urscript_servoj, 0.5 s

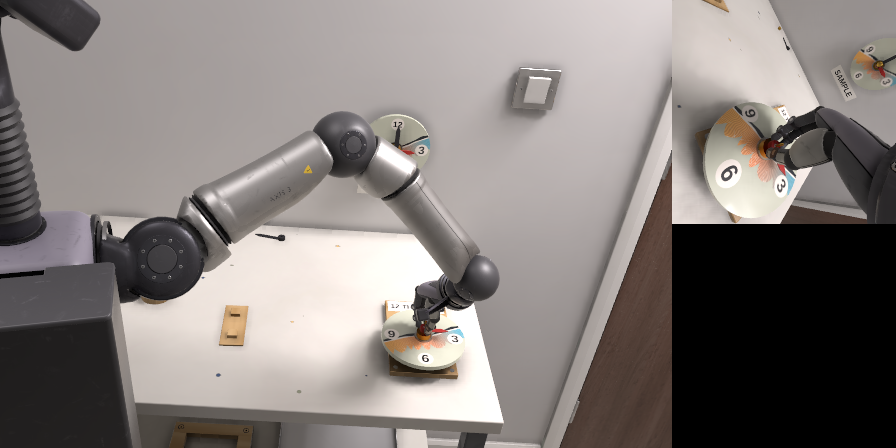R joints 147 56 -81 85 -107 68 37, 167 -594 70, 1 -3 -100, 99 12 1, 8, tips 14 29 105, 21 50 106, 5 48 106, -9 35 49. Torso joints 784. Base. Camera -627 -185 830, 81 -23 -54, -24 -97 6
servoj([2.5697, 0.9822, -1.4150, 1.4804, -1.8611, 1.1837, 0.6539])
rq_move(230)
set_thumb([0.014, 0.029, 0.105])
set_index([0.021, 0.050, 0.106])
set_middle([0.005, 0.048, 0.106])
set_ring([-0.009, 0.035, 0.049])
set_torso([0.784])
set_base([0.000, 0.000, 0.0000])

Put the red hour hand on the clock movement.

rq_move(207)
set_thumb([0.014, 0.024, 0.105])
set_index([0.021, 0.054, 0.106])
set_middle([0.005, 0.053, 0.106])
set_base([0.000, 0.000, -0.0001])
